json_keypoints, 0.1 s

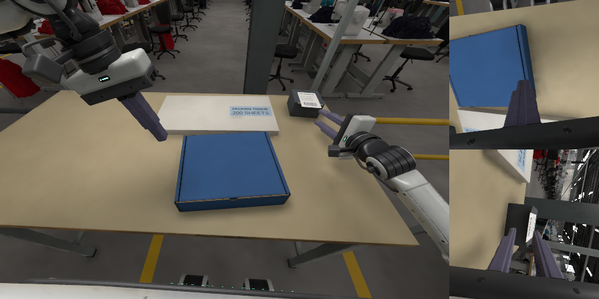R 626 -320 906, 96 13 -26, 26 -3 96, 31. L 417 170 997, 3 -26 -96, -10 96 -26, 0. Base. Head 3 49. Camera 148 4 1258, 66 3 -75, 5 -100 0
{"right": {"points": [510.8, -335.1, 936.5, 619.0, -319.1, 880.9, 632.4, -320.4, 930.2]}, "left": {"points": [413.0, 200.8, 1113.0, 415.7, 179.2, 994.6, 417.8, 160.0, 999.8]}, "base": [0.0, 0.0, 0.000], "head": [0.050, 0.850]}

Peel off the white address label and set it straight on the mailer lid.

{"right": {"points": [512.7, -334.9, 936.7, 620.9, -319.0, 881.2, 634.3, -320.2, 930.5]}, "left": {"points": [413.2, 200.6, 1112.8, 416.0, 179.3, 994.3, 418.0, 159.7, 999.6]}, "base": [-0.1, 0.0, 0.000], "head": [0.052, 0.850]}
